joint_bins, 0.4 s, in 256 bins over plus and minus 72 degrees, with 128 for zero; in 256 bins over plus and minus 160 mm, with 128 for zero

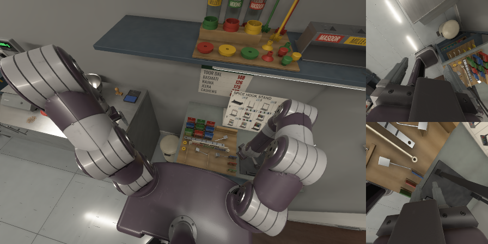R joints 16 44 41 103 1 -23 -63, 377 -279 145, 26 -8 -96, 69 -68 24, 29. L joints 50 5 24 117 0 33 -1, 254 422 392, 0 1 -100, 76 -65 0, 94. Torso joints 967. Base. Camera 9 17 979, 52 13 -85, 24 -97 0

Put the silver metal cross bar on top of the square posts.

104 144 110 109 132 168 98 78 128 128 128 128 128 128 128 255 128 128 128 128
